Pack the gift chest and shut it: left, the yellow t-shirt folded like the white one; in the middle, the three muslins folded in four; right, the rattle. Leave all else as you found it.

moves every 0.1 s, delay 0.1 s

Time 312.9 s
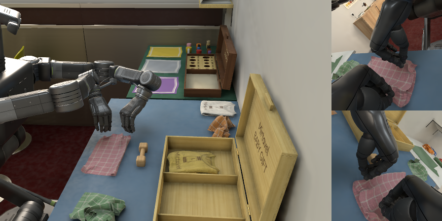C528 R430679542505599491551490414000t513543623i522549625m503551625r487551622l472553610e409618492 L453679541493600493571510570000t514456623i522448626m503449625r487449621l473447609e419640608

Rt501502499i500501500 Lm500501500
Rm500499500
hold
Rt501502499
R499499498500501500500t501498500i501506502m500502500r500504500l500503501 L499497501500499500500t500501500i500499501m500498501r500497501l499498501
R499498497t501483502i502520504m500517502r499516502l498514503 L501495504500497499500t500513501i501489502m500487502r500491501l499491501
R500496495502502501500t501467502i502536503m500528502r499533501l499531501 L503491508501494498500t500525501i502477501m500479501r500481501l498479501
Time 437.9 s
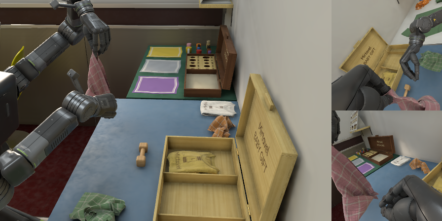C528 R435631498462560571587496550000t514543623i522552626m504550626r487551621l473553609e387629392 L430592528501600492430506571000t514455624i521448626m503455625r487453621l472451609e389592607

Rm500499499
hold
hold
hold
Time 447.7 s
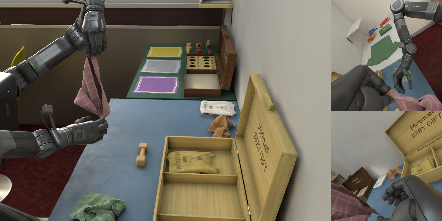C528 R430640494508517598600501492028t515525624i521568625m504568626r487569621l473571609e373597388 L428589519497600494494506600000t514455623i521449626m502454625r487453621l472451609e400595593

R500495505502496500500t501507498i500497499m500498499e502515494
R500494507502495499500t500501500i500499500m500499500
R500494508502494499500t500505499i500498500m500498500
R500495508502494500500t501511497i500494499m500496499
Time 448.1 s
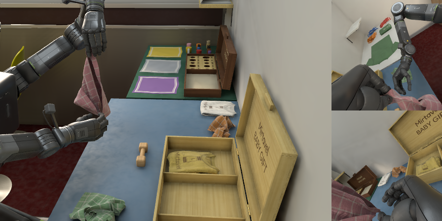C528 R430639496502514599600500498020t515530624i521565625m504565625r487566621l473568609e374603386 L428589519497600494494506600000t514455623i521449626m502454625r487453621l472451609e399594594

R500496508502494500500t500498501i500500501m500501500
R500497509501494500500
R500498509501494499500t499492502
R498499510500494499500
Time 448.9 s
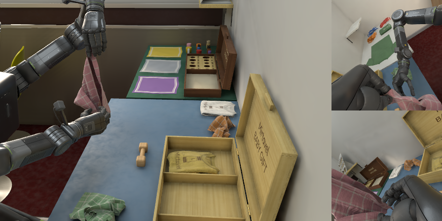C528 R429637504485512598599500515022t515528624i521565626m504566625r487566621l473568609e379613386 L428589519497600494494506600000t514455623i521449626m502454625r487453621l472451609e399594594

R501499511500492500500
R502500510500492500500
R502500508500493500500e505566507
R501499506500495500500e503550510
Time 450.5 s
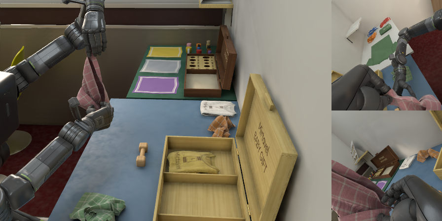C528 R430637511467512594594500533022t515528624i521565626m504566625r487566621l473568609e384646391 L428589519497600494494506600000t514455623i521449626m502454625r487453621l472451609e399593594

hold
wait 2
R499498500
R500497500
R501496499
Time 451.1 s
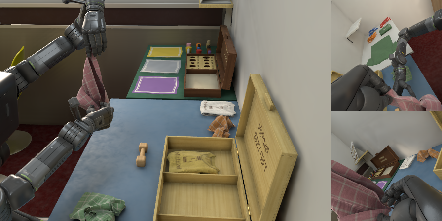C528 R430637511467512594594500533022t515528624i521565626m504566625r487566621l473568609e384646391 L428589519497600494494506600000t514455623i521449626m502454625r487453621l472451609e399593594

R502494499
R502493499
R502492500
R501492500
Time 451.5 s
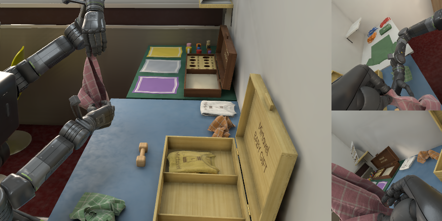C528 R431635510467512594594500533022t515528624i521565626m504566625r487566621l473568609e385645391 L428589519497600494494506600000t514455623i521449626m502454625r487453621l472451609e399593594

R500491501
R499491502
R499492503
R499493503
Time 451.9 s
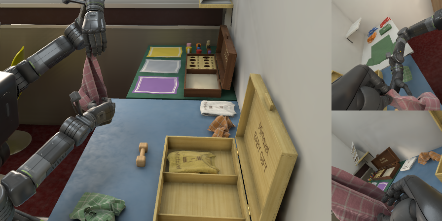C528 R432632511467512594594500533022t515528624i521565626m504566625r487566621l473568609e385643392 L428589519497600494494506600000t514455623i521449626m502454625r487453621l472451609e399593594

R499494503
R499494503
hold
R499497501
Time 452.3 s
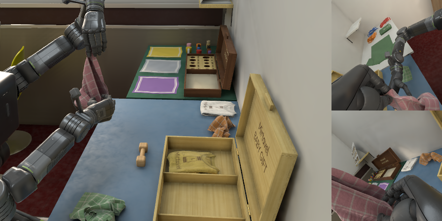C528 R432630512467512594594500533022t515528624i521565626m504566625r487566621l473568609e387641392 L428589519497600494494506600000t514455623i521449626m502454625r487453621l472451609e399593594

hold
hold
hold
hold
hold
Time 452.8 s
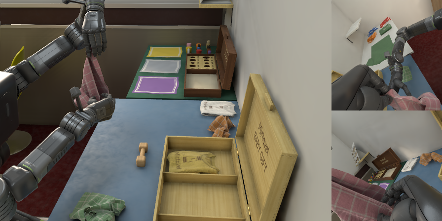C528 R432629512467512594594500533022t515528624i521565626m504566625r487566621l473568609e387641393 L428589519497600494494506600000t514455623i521449626m502454625r487453621l472451609e399593594

hold
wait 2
R498499500t500506500i500493500m500495500r500496500l500495500
R497500501
R496499502t500505500i500493499m500495500r500496500l500495500
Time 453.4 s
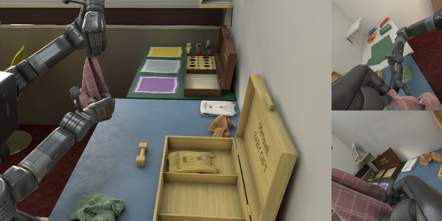C528 R432630512467512594594500533013t515533624i521560626m504562625r487563621l473564609e387641392 L428589519497600494494506600000t514455623i521449626m502454625r487453621l472451609e399593594

R496499502t500505500i500493499m500495500r500496500l500495500
R497499501t500504500i500494500m500495500r500496500l500495500
R497499501t500505500i500495500m500495500r500495500l500495500
Rt500505500i500494499m500495500r500495500l500495500
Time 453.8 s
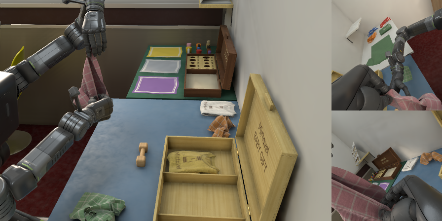C528 R431630513467512594594500533003t515537625i521553626m504557625r487559621l473559609e387640392 L428589519497600494494506600000t514455623i521449626m502454625r487453621l472451609e399593594

Rt500505500i500494499m500495500r500495500l500495500
Rt500507500m500494500r500495500l500495500
Rt500508499m500494499r500495500l500495500
Rt501510497i500494498m500498499r500494500l500496500
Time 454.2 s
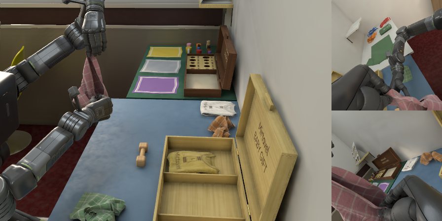C528 R431630513467512594594500533000t514538626i521551626m504550626r487551622l472551609e387639392 L428589519497600494494506600000t514455623i521449626m502454625r487453621l472451609e399593594

Rt503523491i499487495m501495497
Rt504534484i497481492m501492495
Rt505537481i496480490m501490494
Rt505535482m501490495
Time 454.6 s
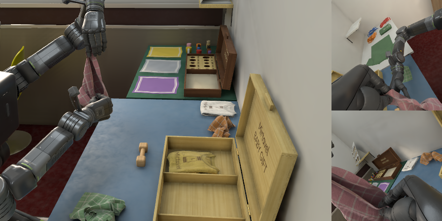C528 R431630513467512594594500533000t514541625i523549625m504551626r487547622l472549609e387639392 L428589519497600494494506600000t514455623i521449626m502454625r487453621l472451609e399593594

Ri496482491
hold
hold
hold
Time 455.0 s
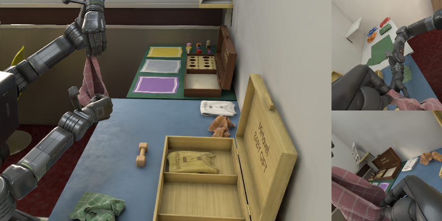C528 R431630513467512594594500533000t513543625i522549625m505551626r487547622l473549609e387639392 L428589519497600494494506600000t514455623i521449626m502454625r487453621l472451609e399593594

hold
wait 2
R499499499499500499500 L499498501500498500500
R499499497497501498500 L499499503500496500500
R498498495495502497500 L500499505500494500500
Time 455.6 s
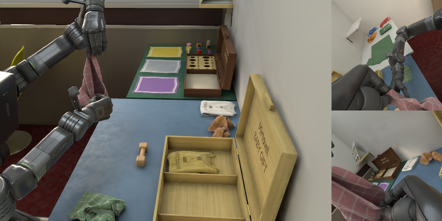C528 R431630513467513594594500533000t513543625i522549625m505551626r487547622l473549609e387639392 L428589519497600494493506600000t514455623i521449626m502454625r487453621l472451609e399593594

R498497494493502497500 L500499506500492501500
R499496492490502496500 L501500508499490501500
R499495490488502495500 L501501509499488501500
R498495490488503495500 L501501510499487501500
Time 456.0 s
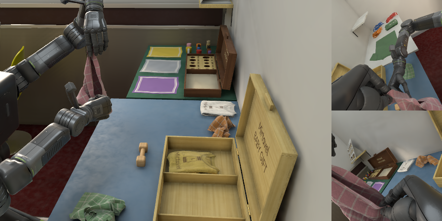C528 R431629510470523593595499531000t513543625i522549625m505551625r487547622l473549609e385632390 L429590522497600493482506598000t514455623i521449626m503454625r487453621l472451609e397594597

R498495491488503496500 L501501509500488501500
R498494491488503496500 L501502509500488501500
R498494491488503496500 L501502509499487501500
R499493491487503495500 L501503509499487501500
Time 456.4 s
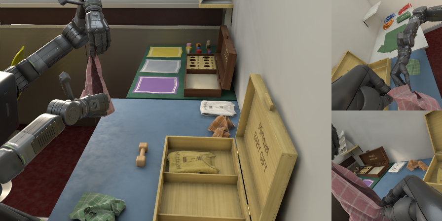C528 R431628506477543587596498526000t514543625i522549625m505551626r487547622l473549609e383621388 L430591526497600492462506592000t514455624i521448626m503454625r487453621l472451609e393595604

R499493492487503495500e496479500 L501504509499488500500
R498493492488503496500e495478500 L501504509499488500500
R498492492488503496500 L501504509499488501500
R498491493488503496500 L501504508499488501500
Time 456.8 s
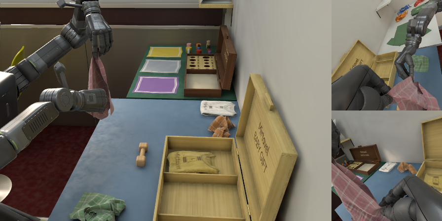C528 R431626502483557580597496523000t514543624i522550625m505551625r487547622l473549609e381614388 L431593530498599490448508585000t514455624i521448626m503455625r487453621l472451609e391596607

R498491493487503497500 L502505508499487501500
R498491493487503497500 L501506507499487500500
R498490494488503497500 L501506507499488500500e491500509
R498490494488503496500 L501506507499488501500
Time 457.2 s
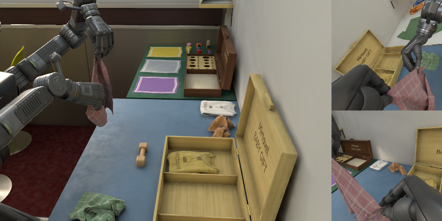C528 R431623499491573568598495519000t514543624i522550625m505551625r487547622l473549609e380604390 L432596533499599488432508572000t514455624i521448626m503455625r487453621l472451609e387597612

R498490494488503496500 L501507506499488501500
R498490495487503497500 L501508505499488500500
R499489495487503497500 L501508505499488500500
R498488496487504497500 L501508506499487500500
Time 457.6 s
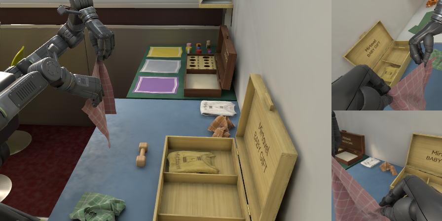C528 R431619496497584554599493515000t514543624i522550626m505551625r487547622l473549609e379596394 L433600536500599486420509559000t515455624i521448626m503455625r487453621l472451609e384598615

R498489497488504497500 L501508505499488500500
R498489498488503498500 L501508503499488500500
R499488497488503498500 L501509502499488500500
R499488497487504498500 L501509502499488500500
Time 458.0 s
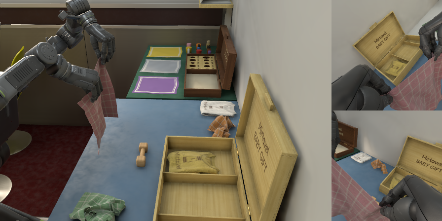C528 R431615494503593538599492512000t514543624i522550626m505550625r487547622l473549609e379588400 L434604538503599485411509544000t515455624i521448626m503456625r487453621l472451609e382599617

R499489498487504497500i497480490 L500509502499488500500
R498489500489503498500 L500508502499489500500
R498490500491503498500 L500507501499491500500
R499493499493502499500 L500505500499493500500e497498501
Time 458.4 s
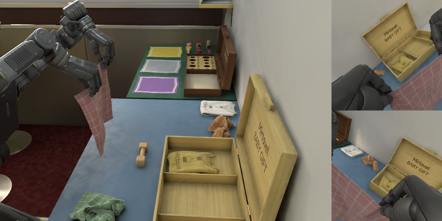C528 R431611493507597521599491508000t514543624i522550626m505550625r487547622l473549609e378581407 L435608539505599484405510528000t515455624i521448626m503456625r487453621l472451609e381600618

R499495499496501499500e497491508 L500503500500495500500
L499500499
R499498499499500500500
hold
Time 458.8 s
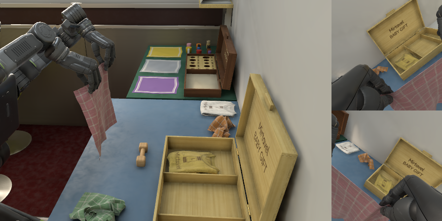C528 R431610493509598516599490507000t514543624i522550626m505550625r487547622l473549609e377578409 L435610539506598484403510523000t515455624i521448626m503456625r487453621l472451609e381599618

R499499499
hold
hold
hold
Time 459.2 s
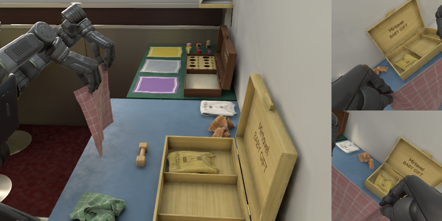C528 R431610493508598515599490507000t514543624i522550626m505550625r487547622l473549609e378578409 L435610539506598484403510523000t515455624i521448626m503456625r487453621l472451609e381599618

hold
R499499498 L499499499
R499499497
hold
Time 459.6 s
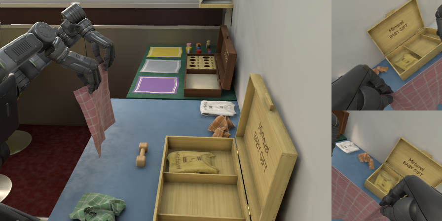C528 R431610493509598515599490507000t514543624i522550626m505550625r487547622l473549609e377578409 L435610539506598484403510523000t515455624i521448626m503456625r487453621l472451609e381599618

hold
hold
hold
hold
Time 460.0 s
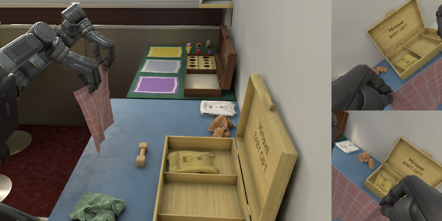C528 R431610493508598515599490507000t514543624i522550626m505550625r487547622l473549609e377578409 L435610538506598484403510523000t515455624i521448626m503456625r487453621l472451609e381599618

hold
hold
hold
hold
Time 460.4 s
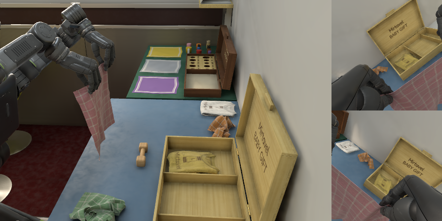C528 R431610493508598515599490507000t514543624i522550626m505550625r487547622l473549609e377578409 L435610539506598484403510523000t515455624i521448626m503456625r487453621l472451609e381599618

hold
hold
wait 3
Rt504530486i497481492m500491496
Rt503522491i498486494m499494497
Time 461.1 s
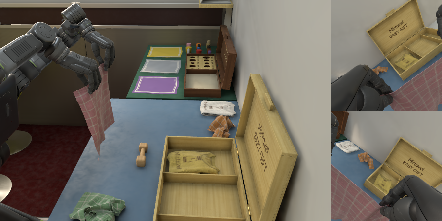C528 R431610493508598515599490507000t514543625i522550626m505550625r487547622l473549609e377578409 L435610539506598484403510523000t515455624i521448626m503456625r487453621l472451609e381599618

Rt502517494i498488496m499495498
Rt502513495i498491496m500496498
Rt502511496i499492497m501497499
Rt502508497i499492497m501498499
